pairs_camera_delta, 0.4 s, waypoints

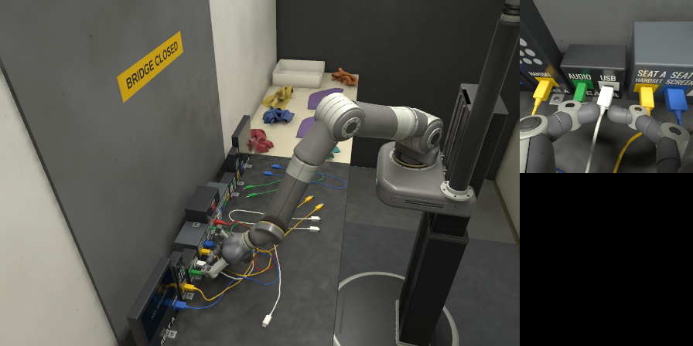R -177 303 1316, -77 49 41, 15 -48 86, 8, tips 0 -20 160, 30 126 155, 0 11 159, -30 126 156. Camera 1047, -3 -82 -58

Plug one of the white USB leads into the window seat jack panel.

position x=-18 y=-6 z=+11 rotation rx=+0.4 ry=+0.5 rz=+0.5 grip=-8 thumb thumb_x=+0 thumb_y=+22 thumb_z=-14 index index_x=+0 index_y=+0 index_z=+0 middle middle_x=+0 middle_y=-27 middle_z=-18 ring ring_x=+0 ring_y=+0 ring_z=+0
